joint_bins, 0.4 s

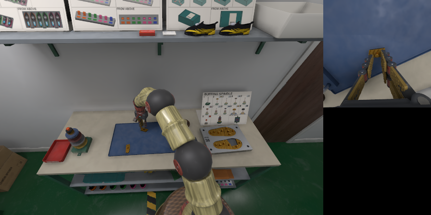R joints -10 42 24 69 0 46 50, 719 122 66, -1 0 -100, 65 76 -1, 21. Torso joints 256. Base. Camera 60 171 949, 67 -21 -72, -30 -95 0

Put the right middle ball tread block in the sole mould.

128 130 129 127 128 126 128 40 128 128 128 128
